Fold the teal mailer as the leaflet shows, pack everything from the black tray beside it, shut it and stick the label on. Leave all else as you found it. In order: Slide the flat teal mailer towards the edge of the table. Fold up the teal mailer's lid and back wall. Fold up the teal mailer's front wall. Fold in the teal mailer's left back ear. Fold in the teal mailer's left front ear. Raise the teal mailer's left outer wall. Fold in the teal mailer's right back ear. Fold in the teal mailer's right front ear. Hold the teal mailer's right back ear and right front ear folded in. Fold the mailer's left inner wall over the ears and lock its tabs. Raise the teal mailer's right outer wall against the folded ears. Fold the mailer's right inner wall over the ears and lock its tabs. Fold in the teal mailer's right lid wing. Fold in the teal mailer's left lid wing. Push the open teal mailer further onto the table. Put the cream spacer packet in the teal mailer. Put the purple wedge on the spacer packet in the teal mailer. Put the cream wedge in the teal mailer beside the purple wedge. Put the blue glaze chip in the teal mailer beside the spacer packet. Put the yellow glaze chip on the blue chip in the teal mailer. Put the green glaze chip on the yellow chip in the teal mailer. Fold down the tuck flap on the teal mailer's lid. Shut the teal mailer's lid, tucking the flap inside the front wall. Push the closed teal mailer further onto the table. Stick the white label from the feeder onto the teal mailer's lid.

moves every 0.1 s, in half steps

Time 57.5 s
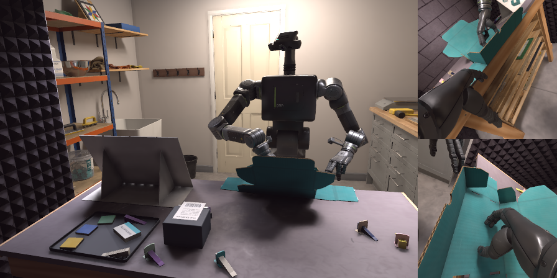C514 R566626538500600500580500440055t513512624i523581625m506582625r490541565l479539558e508579618 L634633562479596482572528564096t515512623i524394624m506394625r490460566l479461560e700607650

L501562530491474509500
L501534516496486504500
hold
hold
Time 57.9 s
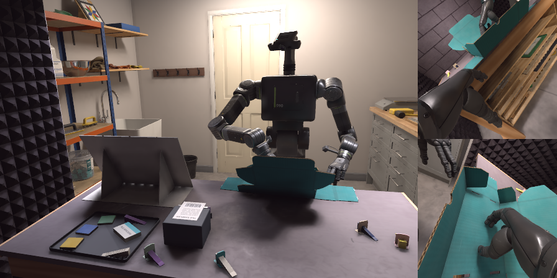C514 R566626538500600500580500440055t513512624i523582625m506582625r490541565l479539558e508579618 L635641566477594475562534570096t515512623i524394624m506394625r490460566l479461560e695607663

hold
Li498493497m498488498
Li499484492m498480493
Li501487493m498480493
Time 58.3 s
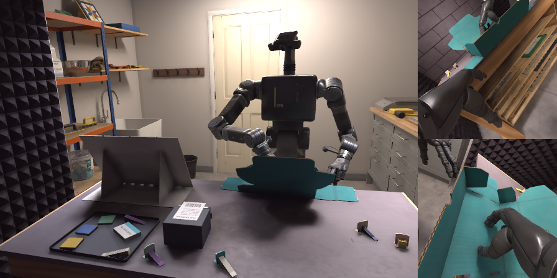C514 R566626538500600500580500440055t513512624i523582625m506582625r490541565l479539558e508579618 L635641566477594475563534570096t515512623i523387621m505383623r490460566l479461560e695607663

Li502487493m499481491
Li502487491m500484491
Li501488491m500487492
Lm500490493
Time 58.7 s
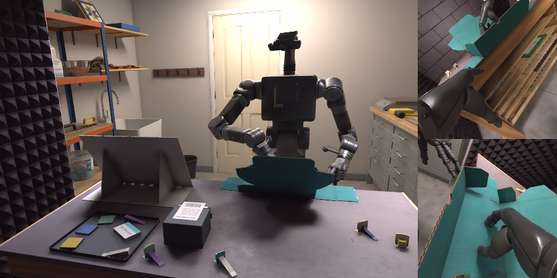C514 R566626538500600500580500440055t513512624i523582625m506582625r490541565l479539558e508579618 L635641566477594475563534570096t515512623i525372612m504363613r490460566l479461560e695607663

Li501493494m500493496
Li501493494m500495497
Li501493494m500495497
Li501494494m500495496
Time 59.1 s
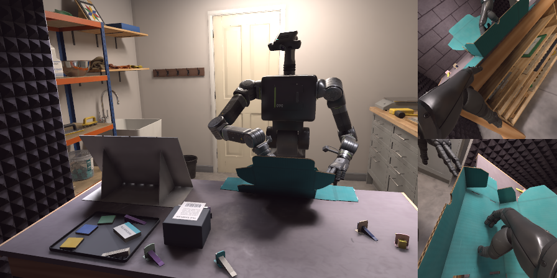C514 R566626538500600500580500440055t513512624i523582625m506582625r490541565l479539558e508579618 L635641566477594475563534570096t515512623i526365606m504352607r490460566l479461560e695607663

Li501494493m500495496
Li501494493m500496496
Lm500498498e505498498
Li500494493e530488486
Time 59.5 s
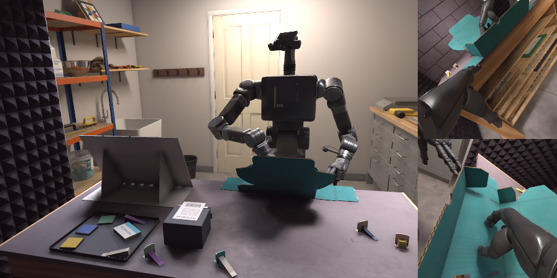C514 R566626538500600500580500440055t513512624i523582625m506582625r490541565l479539558e508579618 L635641566477594475563534570096t515512623i527361602m504347602r490460566l479461560e696607663

Li500494493e551478474
Li500494493e559474467
Li501497496e556472465
Le542478474
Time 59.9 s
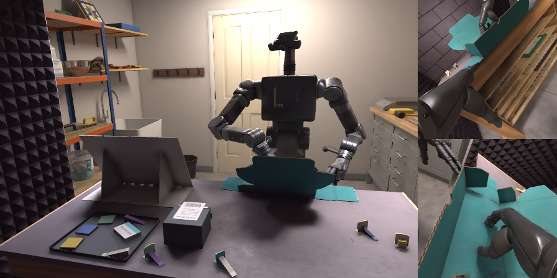C514 R566626538500600500580500440055t513512624i523582625m506582625r490541565l479539558e508580618 L635641566477594475563534570096t515512623i527355595m504347602r490460566l479461560e706602657

L496500498i500501501
Li500501501
hold
Li500501501
hold
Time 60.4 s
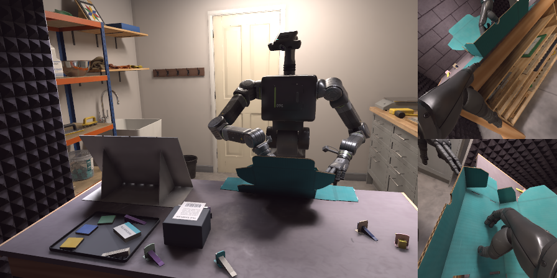C514 R566626538500600500580500440055t513512624i523581625m506582625r490541565l479539558e508579618 L635641566477594475563534570096t515512623i527356597m504347602r490460566l479461560e708601656

L497502496500496500500
L492510498500486500500
L487520500500474500500
L482526500500468500500
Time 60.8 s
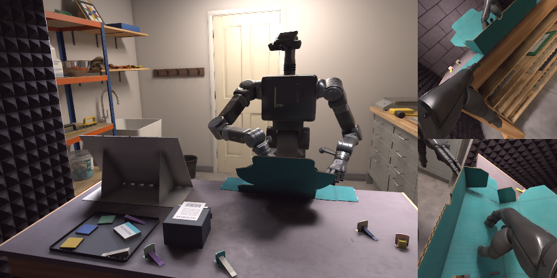C514 R566626538500600500580500440055t513512624i523581625m506582625r490541565l479539558e508579618 L633644566480594472554534577096t515512623i527357597m504347602r490460566l479461560e701605661

L481526497501466498500
L480520486499470497500e404528535
L477512475498474499500e423524510
L475506461500478500500e441524484
